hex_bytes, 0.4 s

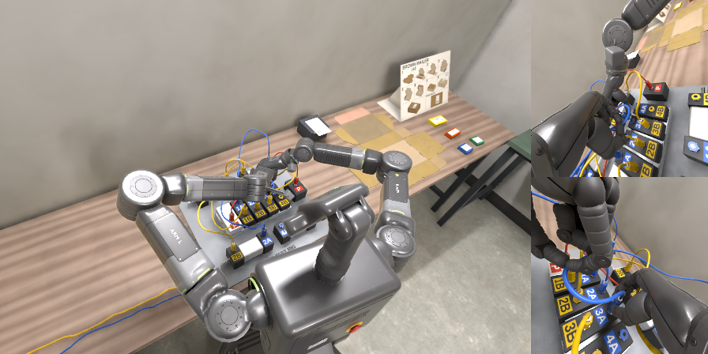R 82 949 766, -15 96 -22, -95 -7 31, 9, tips 15 35 124, 23 59 126, 6 59 125, -10 43 56, -22 42 51. L 83 872 681, 4 98 18, -23 19 -96, 0, tips 17 -38 107, 19 -52 109, 7 -45 63, -10 -43 56, -22 -42 51. Base. Camera 1863, 7 76 64, 100 -10 0

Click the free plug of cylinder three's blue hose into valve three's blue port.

7EB7F8840832847813FFF800800800800800800800800800800800800800800800800800800800800800FFD800800800800800800800800800800800800800800800800800800
